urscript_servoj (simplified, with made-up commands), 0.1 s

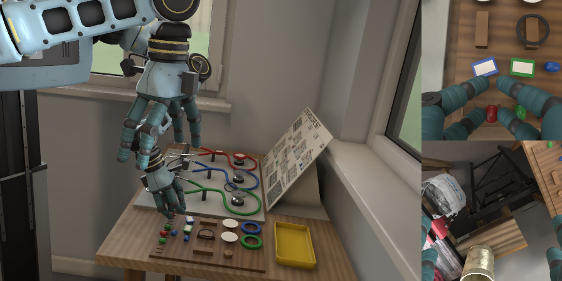R joints 81 17 -67 75 -104 107 144, 536 -69 334, 0 0 -100, 0 100 0, 112, tips 19 -66 131, 19 66 131, -19 66 131, -19 -66 131. L joints 55 48 -110 118 -163 79 33, 365 209 36, 41 22 -88, 48 -88 0, 5, tips 19 12 130, 19 -10 129, -19 -13 130, -19 13 131. Torso joints 846. Base. Camera 868 -474 522, -49 81 -31, 83 54 9
right: servoj([1.4181, 0.2908, -1.1668, 1.3019, -1.8186, 1.8728, 2.5139])
right: rq_move(0)
right: set_thumb([0.019, -0.066, 0.131])
right: set_index([0.019, 0.066, 0.131])
right: set_middle([-0.019, 0.066, 0.131])
right: set_ring([-0.019, -0.066, 0.131])
left: servoj([0.9653, 0.8441, -1.9249, 2.0666, -2.8367, 1.3704, 0.5700])
left: rq_move(243)
left: set_thumb([0.019, 0.012, 0.130])
left: set_index([0.019, -0.010, 0.129])
left: set_middle([-0.019, -0.013, 0.130])
left: set_ring([-0.019, 0.013, 0.131])
set_torso([0.846])
set_base([0.000, 0.000, 0.0000])

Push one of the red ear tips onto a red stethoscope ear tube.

right: servoj([1.4180, 0.2911, -1.1667, 1.3030, -1.8185, 1.8730, 2.5147])
left: servoj([0.9904, 0.9145, -1.8638, 2.1864, -2.7516, 1.5027, 0.6475])
left: rq_move(244)
left: set_thumb([0.019, 0.011, 0.130])
left: set_index([0.019, -0.009, 0.130])
left: set_middle([-0.019, -0.009, 0.129])
left: set_ring([-0.019, 0.009, 0.129])
set_base([0.000, 0.000, 0.0004])
